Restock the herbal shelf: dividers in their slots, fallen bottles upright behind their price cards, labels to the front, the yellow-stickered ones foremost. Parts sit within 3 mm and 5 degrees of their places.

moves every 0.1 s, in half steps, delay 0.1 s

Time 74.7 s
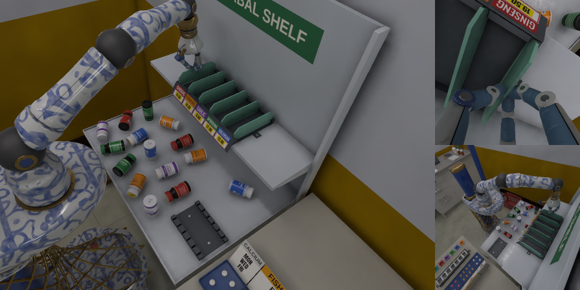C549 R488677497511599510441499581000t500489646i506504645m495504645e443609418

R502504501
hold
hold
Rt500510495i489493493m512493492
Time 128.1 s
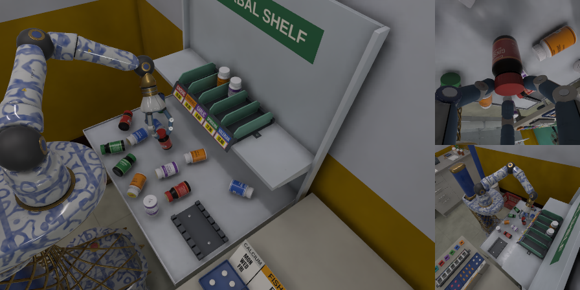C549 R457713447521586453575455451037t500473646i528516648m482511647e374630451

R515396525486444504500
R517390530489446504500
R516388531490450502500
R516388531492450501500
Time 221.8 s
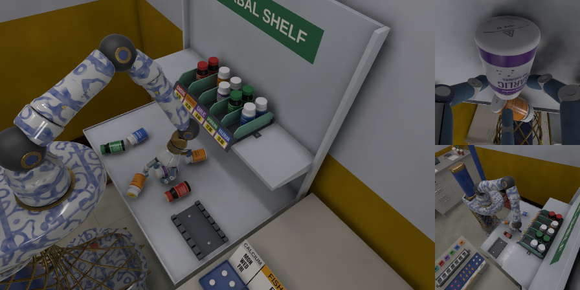C549 R454739416450586487505488401057t500464647i532518647m468518647e441617426

Rt500504500i498499500
Rt500504500i498499500
Rt500504500i498499500
Rt500504499i498499500
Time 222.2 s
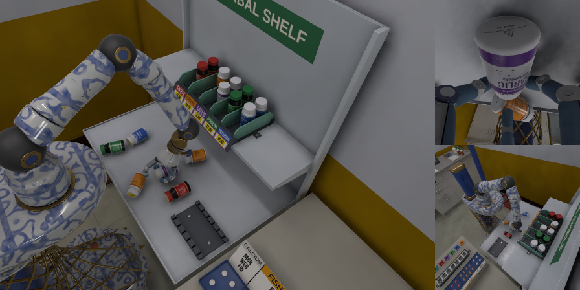C549 R454739416450586487505488401052t500469647i530517647m468518647e441617426

R500500500t500504499i498499500
Ri498498500
Rt500503500
Rt500503500
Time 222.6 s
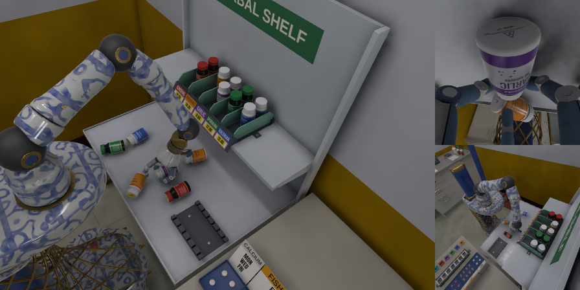C549 R454739416450586487505488401049t500473647i529517647m468518647e441617426

Rt500503500
Ri498497500
Rt500503499
R500498500i498496500
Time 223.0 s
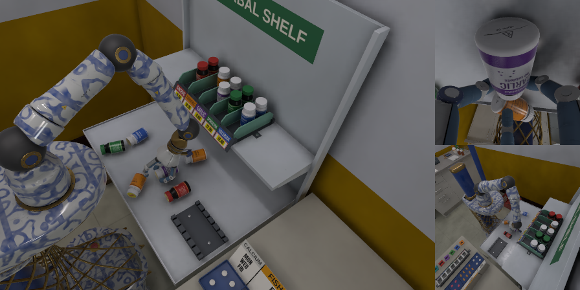C549 R454739416450586487505488401049t500474647i529517648m468518647e441617426

R500484500
R500468500500496500500
R503450497498484499500
R506438492497470495500
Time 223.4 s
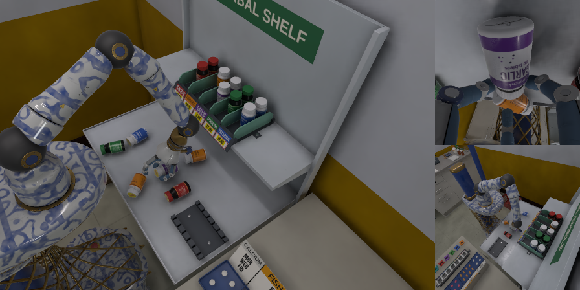C549 R455734416450586486508488401049t500474647i530517648m468518647e439615426

R507436488492450494500
R507442482488432493500
R504450483482422493500
R501454483478418492500
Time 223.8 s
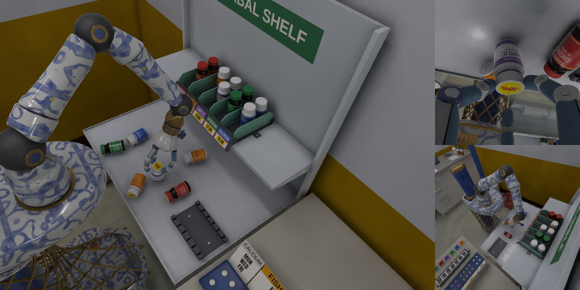C549 R457721412466586463546481413048t500474647i529516648m468518647e428605428

R496460483478420489500
R496468486480426489500
R502478491484442492500
R508490499488460493500
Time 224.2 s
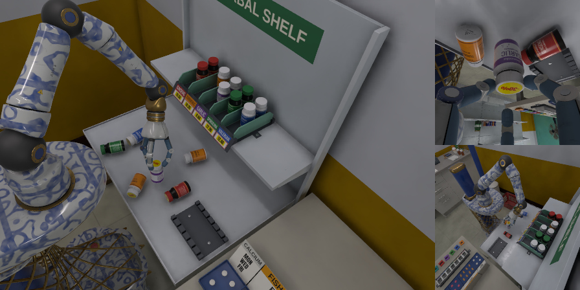C549 R457712408500580440583467456048t500474647i530516648m468518647e409599433

R515500507494478495500
R517508514497490497500
R512508510
hold
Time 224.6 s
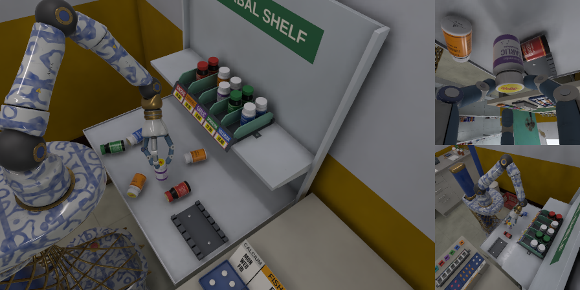C549 R461713410512577438588463470048t500474647i530516648m468518647e404600435

hold
R500506500503504500500
R502516501503506500500
R502532501504510501500
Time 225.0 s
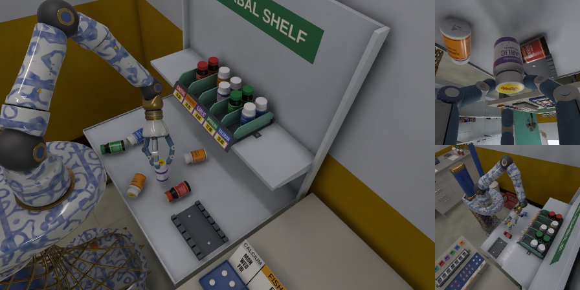C549 R461714410511578438587463468048t500474647i530516648m468518647e405601436

R500542503506512502500
R500538503504508501500
R500530500
R498522499
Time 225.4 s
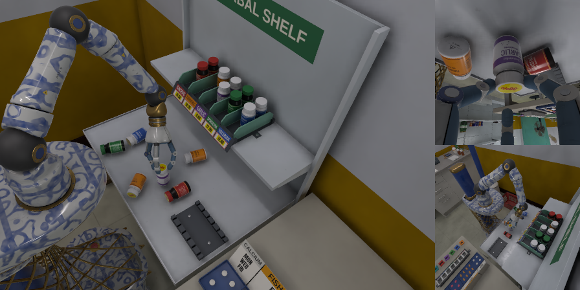C549 R461722410506579440585464462048t500474647i530516648m468518647e409606438

R500512500
R500506500
hold
hold
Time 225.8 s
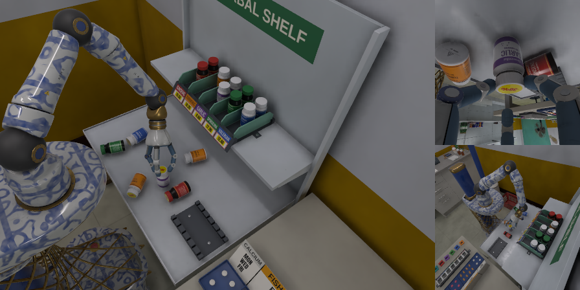C549 R461725410506580440585464462048t500475647i529516648m468518647e410609439

hold
Rt500499500i499498500
Rt500499500i499500500
Ri501501500m499501500
Rt500499500i502501500m498501500
Rt500498500i503501500m497502500
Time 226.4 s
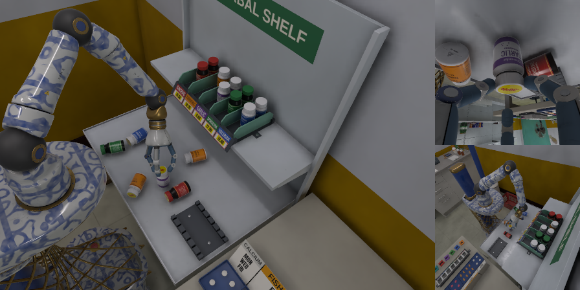C549 R461725410506580440585464462049t500473647i529517648m468518647e410609439

Rt500495500i503501500m497502500
Rt500491500i503502499m496502500
Ri501501499m498501500
Rm500500499
